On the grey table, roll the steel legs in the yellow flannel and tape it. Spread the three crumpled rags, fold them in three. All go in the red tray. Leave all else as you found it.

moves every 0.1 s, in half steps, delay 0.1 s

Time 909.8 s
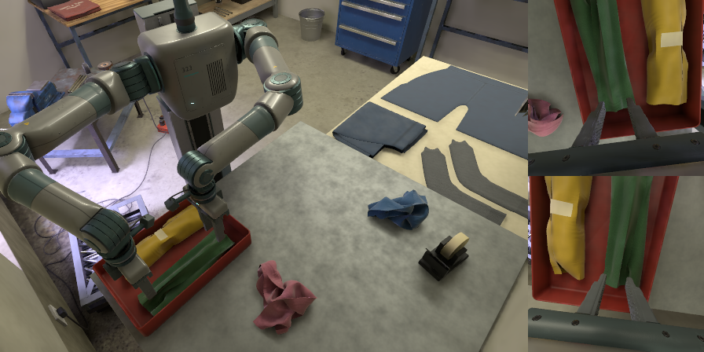C547 R411712345499600500572500431040e341631392 L451712386500600500428500570044e504638453

R503542503 L500542503
R500536503e508510496 L500538503500500500497
R502528501 L500528503
R500520503 L500522503
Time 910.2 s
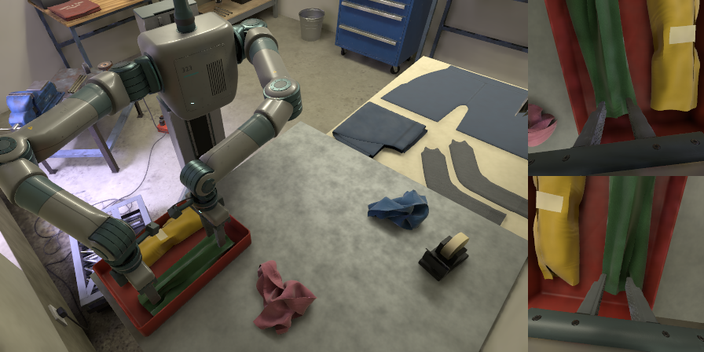C547 R411718345499600500572500431040e341633391 L451718386500600500428500570041e504641453

hold
R500504503 L500504503
hold
hold
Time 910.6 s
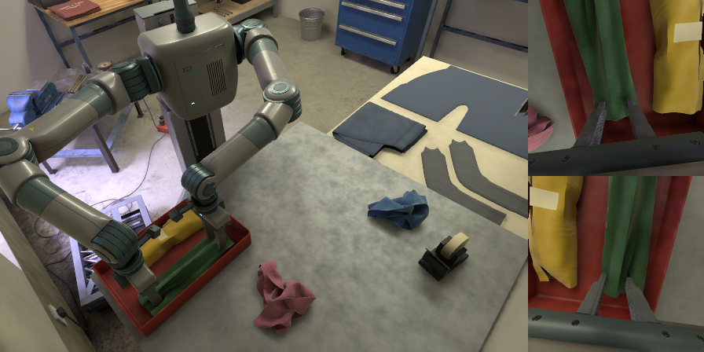C547 R411720344500600500572500431040e342633391 L451721386500600500428500570041e503643453

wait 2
R500498503 L500498503
R500500503 L500500503
hold
R500500503
L502500504
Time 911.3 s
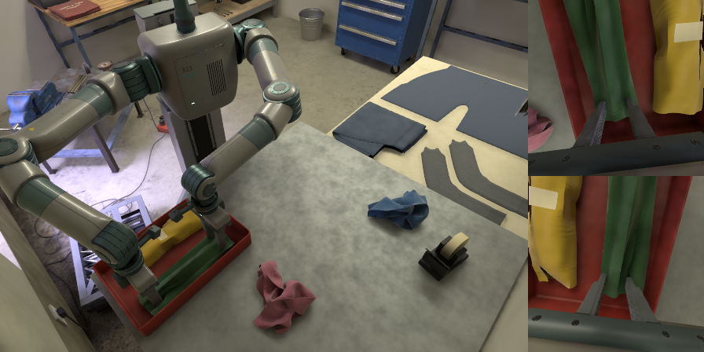C547 R411721344500600500572500431040e342634391 L450721386500600500428500570041e503644453

hold
R500500503
R499500504500500500504 L500500503498500499505
R498500506
R497498507500500500507 L499500504500500500504
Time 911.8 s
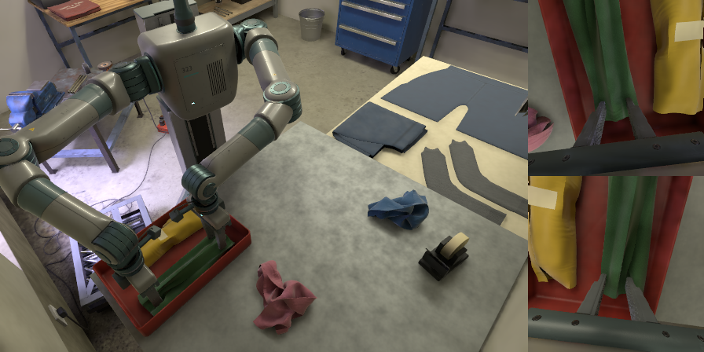C547 R411721344500600500572500431041e342634391 L451721386500600500428500570047e503644453

R497498507
R497500507498500499504 L499500504500500500504
R497500507
R495502506500500500505 L500502503500500500505
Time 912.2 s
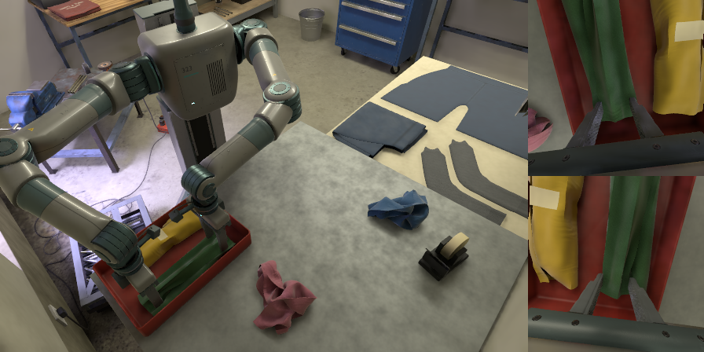C547 R410721345500600500572500431052e341634391 L450722386500600500428500570055e503644453

R495502506
R495500506500500500504 L500500503499500502504
R497498507
R495498509500500500504 L501500506500500500504
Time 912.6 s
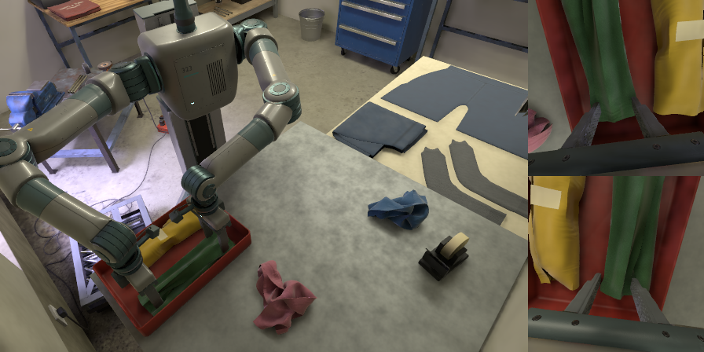C547 R409722346500600500572500431061e340634392 L450722386500600500428500570064e503644453

R495498509 L501500506500500500500
R495500509500500500505 L501500506500500500505
R495500506
R497500507500500500504 L500500503500500500504
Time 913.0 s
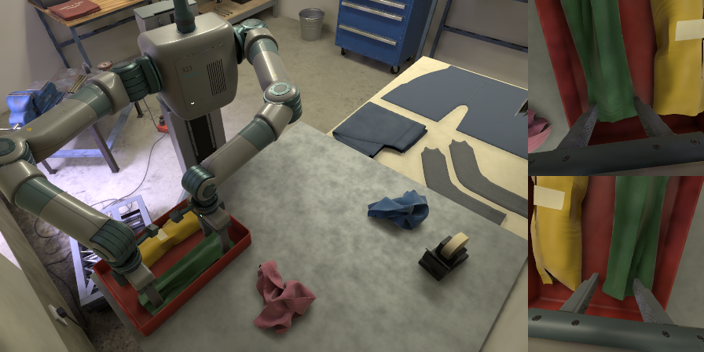C547 R409722347500600500572500431070e339635392 L450722386500600500428500570073e504644453

R497500507
hold
L500500503
R499498504
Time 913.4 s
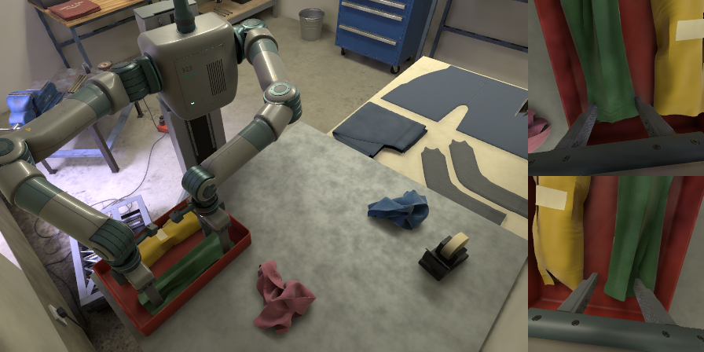C547 R408723347500600500572500431074e338635393 L450723386500600500428500570077e503645453

R499500504
L500500503
hold
hold
hold
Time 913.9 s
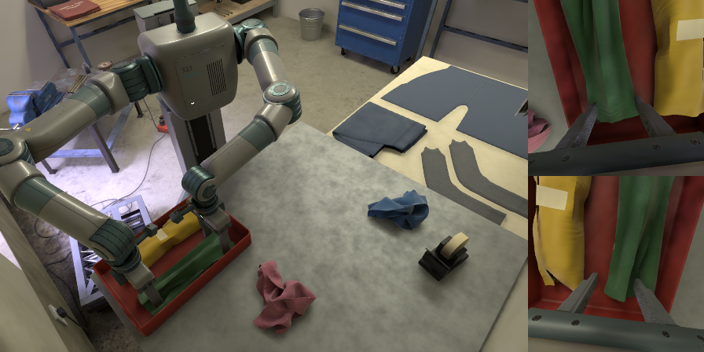C547 R408723348500600500572500431074e338635393 L450723386500600500428500570077e503645453

R502500501500502500500 L500496503
L500492503500498500500
R500500503 L499484504
R499500504500500500495 L499476504500498500497
R496498505 L500464503
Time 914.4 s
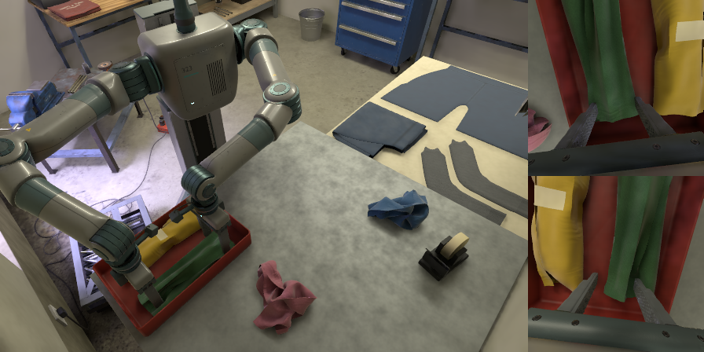C547 R408723348500600500572500430074e338635393 L450722386500600500428500569077e503644453

R495498506500500500495 L502454501499500502496
R494498508500500500494 L502444501
R494500508500500500495 L502440504500500500495
R495498509500500500495 L501438506
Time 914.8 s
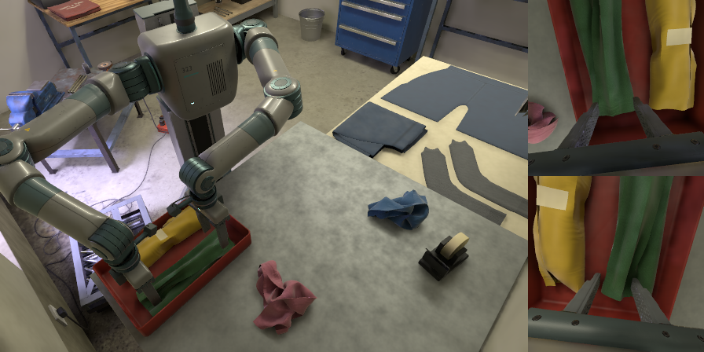C547 R407723348500600500572499430061e337635393 L450715386500600499428500569065e504641453

R492498509502500501495 L500438503500500500495
R492498509502500501494 L500444503
R492500509 L500450503500500500495
R495500509500500500495 L500462503
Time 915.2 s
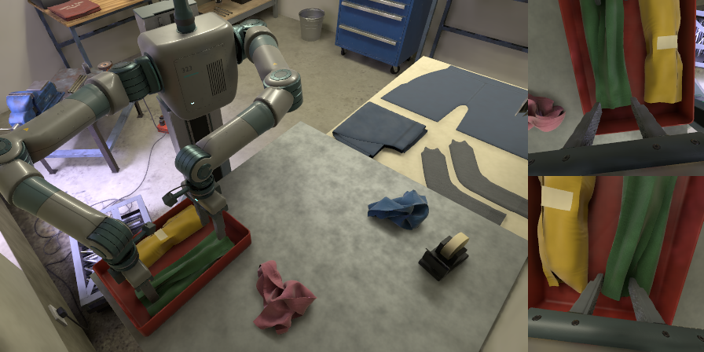C547 R406723349500600500572500430053e336635393 L450705386500600500428500569055e504635453

R495498509 L500472503500500500496
hold
hold
hold
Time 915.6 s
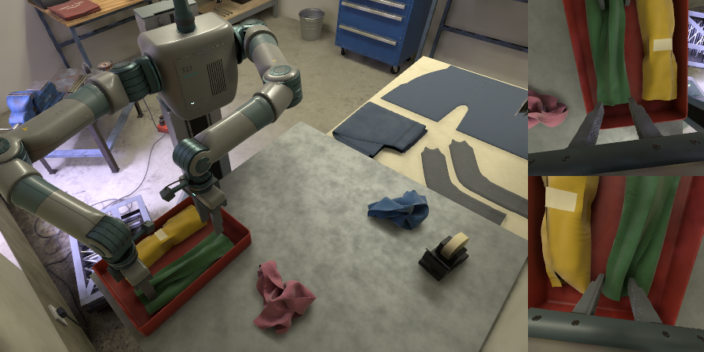C547 R405723350500600500572500430048e335635394 L450701386500600500428500569051e504632454

hold
R499492504 L504492508
R499484504 L508486512500500500495
R499472504 L518478519
R500460503 L524474527500502500500
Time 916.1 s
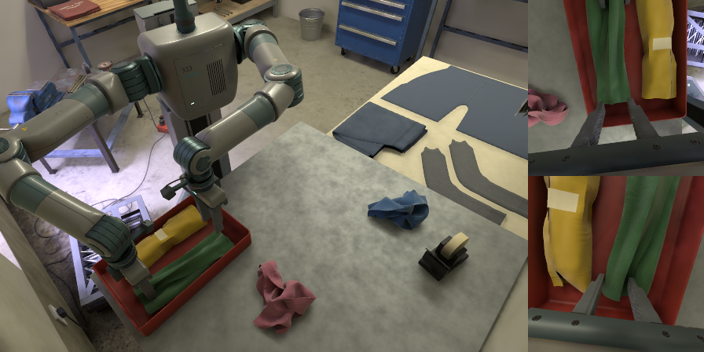C547 R405722350500600500572500430048e334635394 L451700387500600500428500569046e504631454

R502452501 L536470539
R504450498499500502497 L544470548
R509452495 L553470558
R513454490500500500497 L558474565
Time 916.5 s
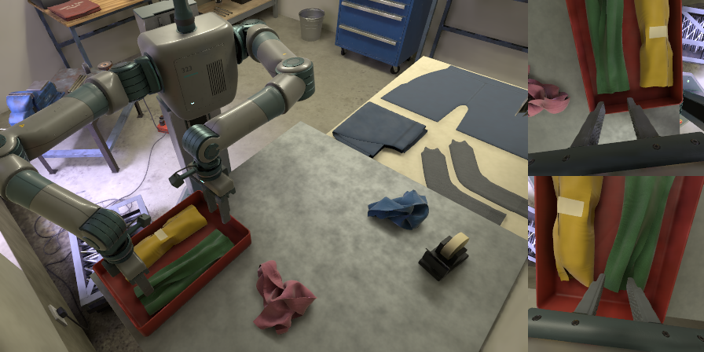C547 R406714350500600500572500430045e334633395 L458695394500600499428500570046e516627458

R520458485 L564478567
R523466480500500500497 L564480564
R529476477e544484484 L561484559
R531488474499500502496 L558488552
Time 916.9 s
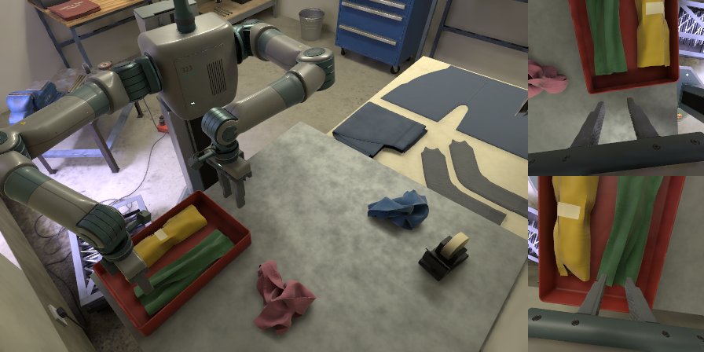C547 R409708346500600500572500430039e338630393 L469691404500600499428501570046e530625465

R533498475 L556492548
R533504475500500500500 L556494545
R526512480 L555496544
R523518485 L555498544
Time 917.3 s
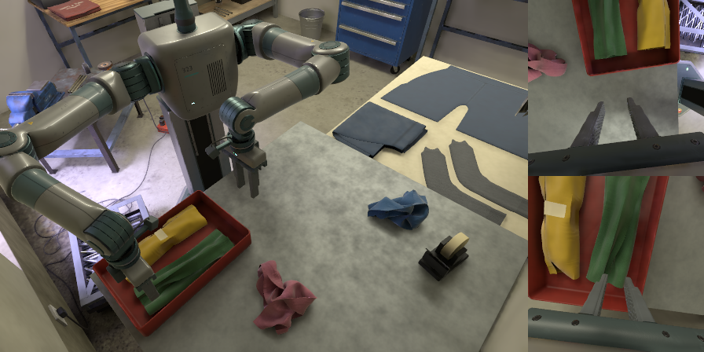C547 R414709342500600500572500430035e344629391 L477690410500600499428500570046e537624469

R515524491 L558498546
R508526496 L561498549
R502526501 L563498553
R496528505 L564498554
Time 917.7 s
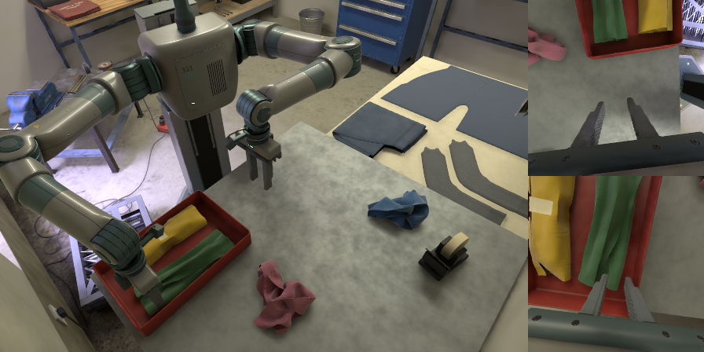C547 R416713340500600500572500430035e348631389 L487690417500600499428500570046e547624476

R495526506 L565500557
R495526506 L566498558
R497522507 L568498559
R498522506 L570498559
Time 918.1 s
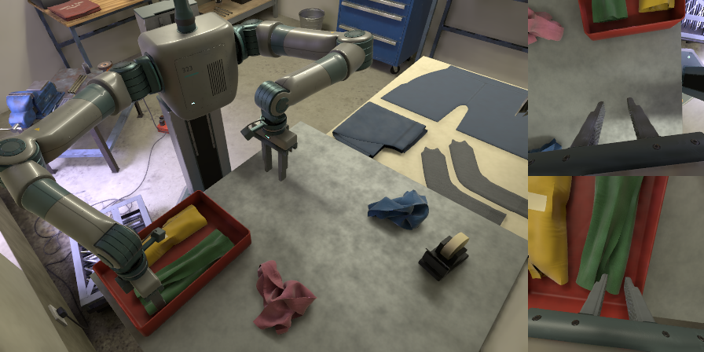C547 R415718341500600500572500430035e347633389 L498690426500600499429500570046e557625486

R500518503 L570500559e550498566
R502516501 L568500559e547500566
R502512501 L558498552
R500508503 L546498542
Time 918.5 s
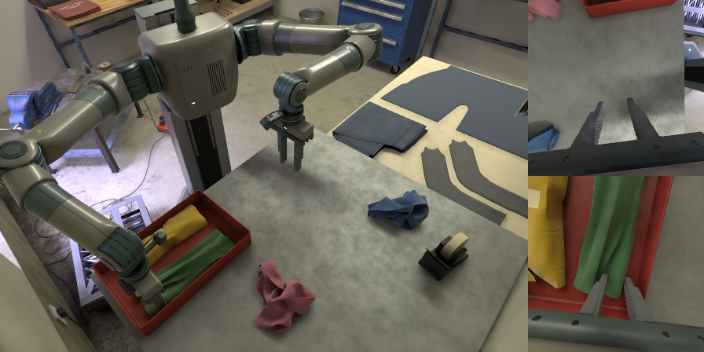C547 R415721341500600500572500430035e347635389 L509691435500600499428500570046e566625497

R500504503 L528498525
hold
L503498505
hold
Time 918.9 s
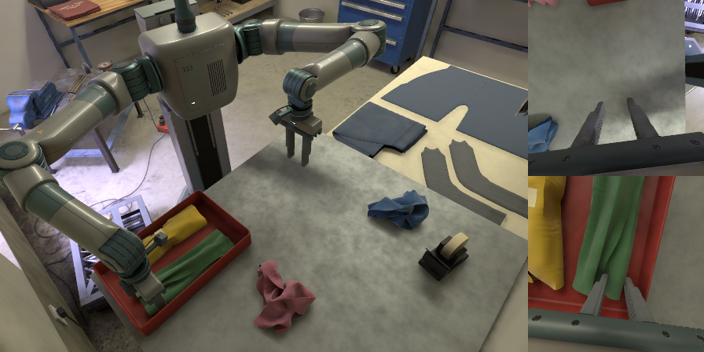C547 R415722341500600500572500430035e347635389 L514691439500600500428500570046e570625503

hold
hold
R504496501500500500495
R504496498
R505498497500500500495
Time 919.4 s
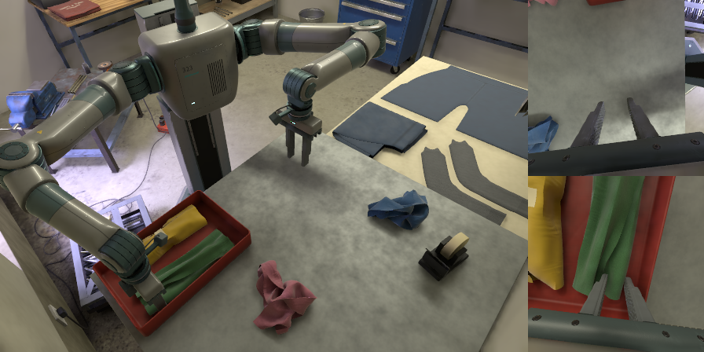C547 R415722341500600500572500430029e348635389 L514690439500600500428500570046e570625503

R507498495
R508498496499500502495
R508496496
R507496498498500499495
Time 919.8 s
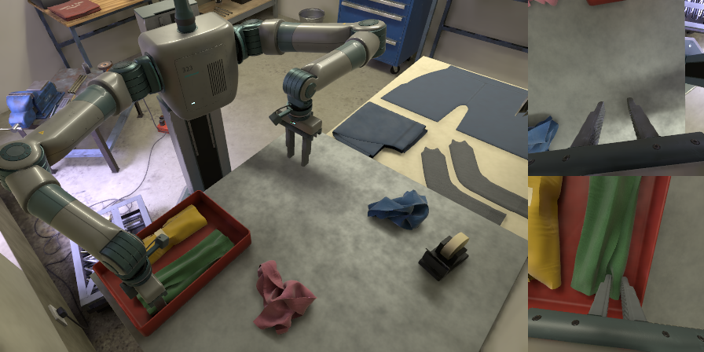C547 R417723340500600500572500430019e349636388 L514690439500600500428500570046e570625503

R505496497
R504496498498500499495
hold
R502498501
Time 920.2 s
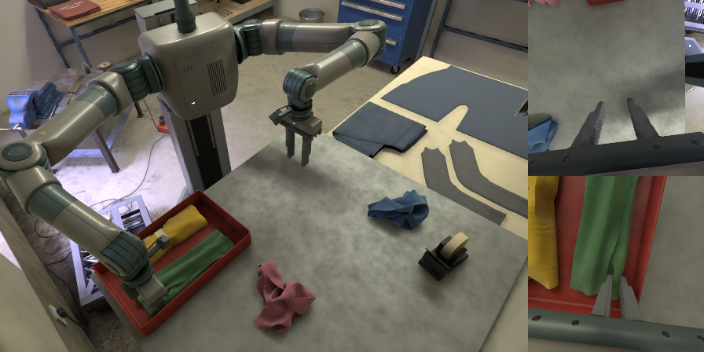C547 R417722339500600500572500430014e350636388 L514690439500600500428500570046e570625503

hold
R500498503500500500495
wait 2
R501488506499500502500 L503498505
R501480506 L505498507499500502500
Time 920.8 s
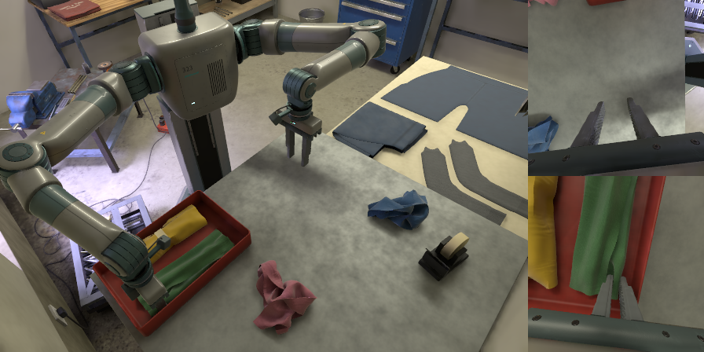C547 R418722339500600500572500430014e350636388 L514690439500600500428500570046e570625503

R502466510497500503500 L507498511497500503500
R502456514496500505500 L510496513495500503500
R502450517495500506500e506468502 L512496514493500505500
R503446515495500506500e505466504 L513496516493500505500
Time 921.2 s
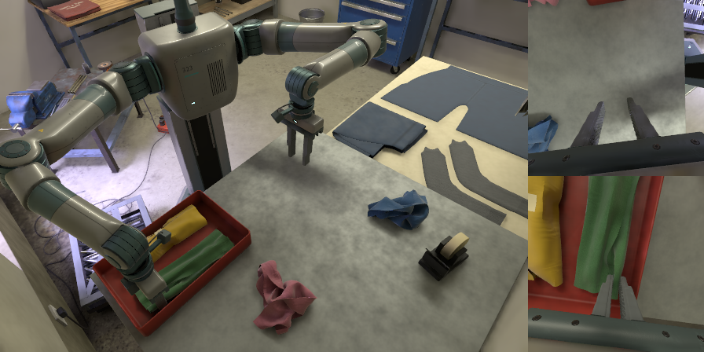C547 R418717340498600498572500430014e350634388 L515690440498600498428500570046e572626505

R505444517495500506500 L512498517495500506500
R506444518495500506500 L513498518495500506500
R508440519493500505500 L513498518493500505500
R508438519493500505500 L515498520492500504500
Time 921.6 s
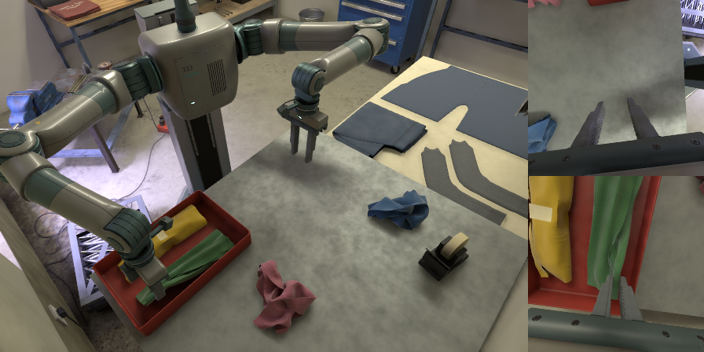C547 R419708342494600495572500430014e350627389 L518690443495600495428500570046e576627512

R509434520489500504500 L517496521491500505500
R508434522488500503500 L517496521489500507500
R512430523485500503500 L517498524489500507500
R514428524485502503500 L517498527488500506500
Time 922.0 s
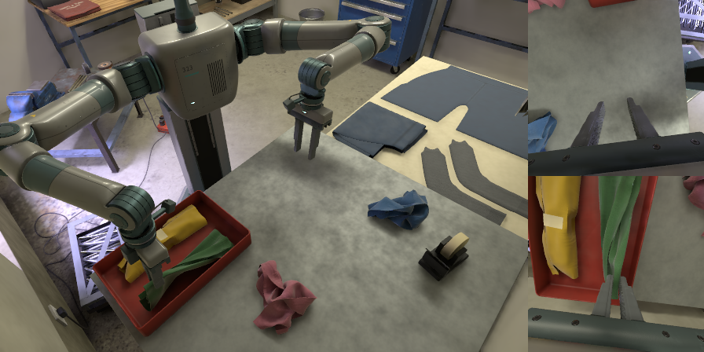C547 R420698345493599489572497430014e349623390 L520690446492599490428501570046e578629518

R516426525485502503500 L517500527488500506500
R517424527486502504500e512458507 L517498527488500506500
R519424528486502504500e514456508 L519498528488500506500
R520422529485502503500 L519498528488500506500
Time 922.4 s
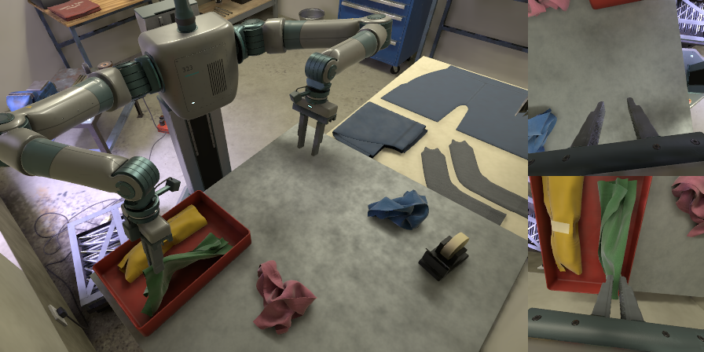C547 R423685349490597479571492430014e349615392 L523690450488598482428504570046e583632529

R521422532485502503500 L519500531488500506500
R522420533485500503500 L517500529487502507500
R524422534485500503500 L517498529487502507500
R525422533485500503500 L519498528488500506500
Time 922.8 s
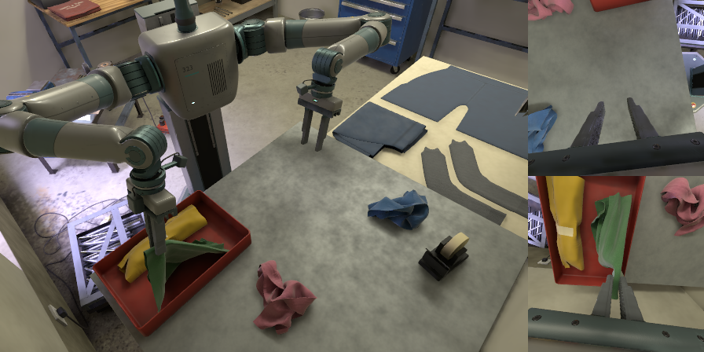C547 R427672354489595471571487431014e352609394 L527690455484596475429507570046e586635541

R526422534486502502500 L519498528488500506500
R530422537489502501500e534450512 L516500528488500506500
R531424538489502501500e534448515 L516500528488502506500
R533426539489502501500 L516498528488502506500
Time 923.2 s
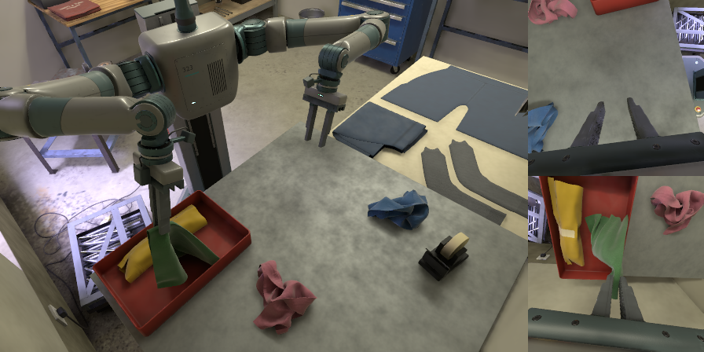C547 R431661359488593464570483431014e355603395 L529690458482593469428509569046e587637549

R534428540488502498500 L517498527488502506500
R537430540488502498500 L516498525489502507500
R537432540490502497500 L516500525489502507500
R539434541488502498500 L514498524488502506500
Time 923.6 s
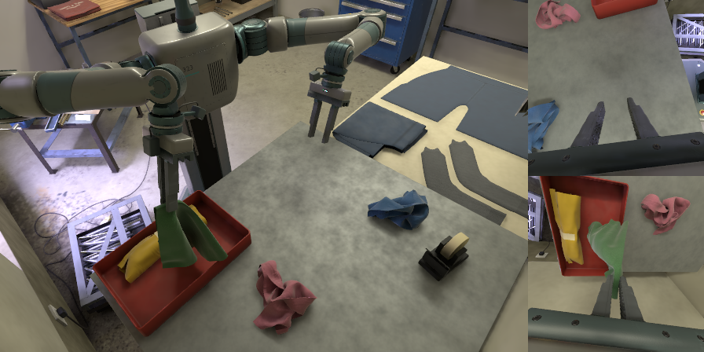C547 R438648366487590458570478432014e362593398 L533690463477590463429511570046e587640563

R540436543488502498500 L514498524488502506500
R542440544490502500500e548452523 L512498523488502506500
R543442545491502498500e548436536 L512498523488502506500
R546446545491502498500e549434542 L512498520488500506500
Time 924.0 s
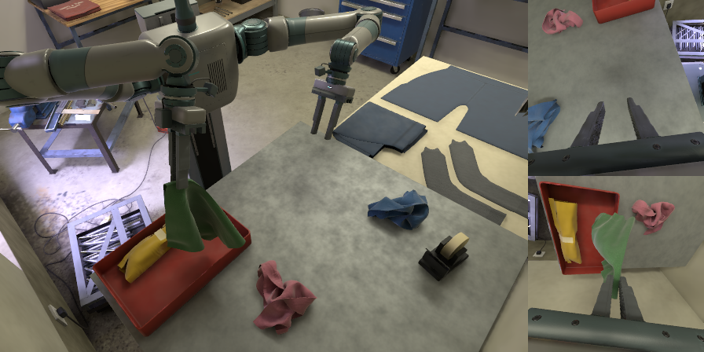C547 R445639372487587453569474432014e367588401 L535690466474587457429513569046e586642571

R548450546488502498500e551440538 L512498520488500506500
R548454546488500498500e553454533 L511498519488502506500
R549460547490500497500 L511498519488502506500
R551466546491500498500 L510498516491502505500
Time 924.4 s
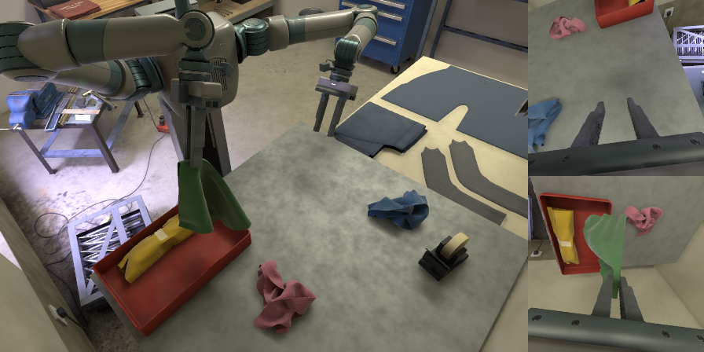C547 R454630380488584447568468434014e378576408 L538690470471582451429516569046e584644583

R554470548494500498500e559466532 L509498515491502505500
R555474549494502498500e561454546 L509498515492502504500
R557478551e561456549 L509498515492502504500
R557482551497500497500e563466543 L509498515493500505500
